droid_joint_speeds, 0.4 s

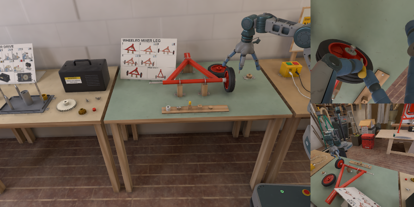R joints 83 -38 28 69 1 80 -123, 401 -488 209, 3 -3 -100, 21 98 -2, 7, tips 0 -12 156, 98 0 156, 0 14 157, -97 0 156. Torso joints 566. Base. Camera 756 777 875, 11 -79 -60, -99 -9 -6

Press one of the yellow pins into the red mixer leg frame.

[-0.14, 0.32, 0.37, -0.59, -0.47, 0.31, -0.27, 1.00, 0.000, 0.000, 0.000, 0.000, 0.000, 0.000, 0.000, 0.000, 0.000, 0.000, 0.000, 0.000, 0.000, 0.000, 0.000, 0.000]
